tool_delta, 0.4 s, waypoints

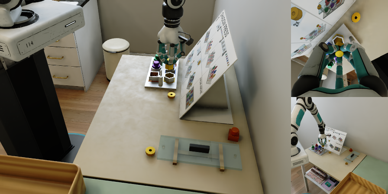R 94 523 901, -1 100 -1, -96 0 28, 18, tips 0 -17 146, 16 -5 146, 10 13 146, -10 14 146, -17 -5 146. Base. Camera 1418, -1 62 78, 100 1 0

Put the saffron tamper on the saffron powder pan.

R496498530501499498485t500513493i484505490m489485489r510484489l517506490 B500500500
